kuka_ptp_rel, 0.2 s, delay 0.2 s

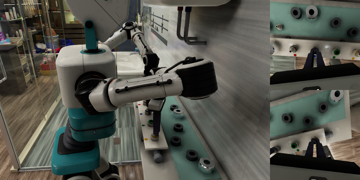R joints 114 37 -113 133 -82 71 -56, 307 -127 92, 1 0 -100, -54 -84 -1, 11. L joints 115 28 -115 122 103 -68 88, 348 93 92, 0 0 -100, 3 -100 0, 11. Torso joints 345. Base. Camera 40 -802 614, 22 88 -41, 97 -25 -1

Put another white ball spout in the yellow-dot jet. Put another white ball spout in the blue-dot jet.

R: GRIP(8.4)
L: PTP_REL {A1 -0.04, A2 0.01, A3 0.04, A4 0.00, A5 -0.03, A6 -0.04, A7 -0.39}
L: GRIP(8.6)
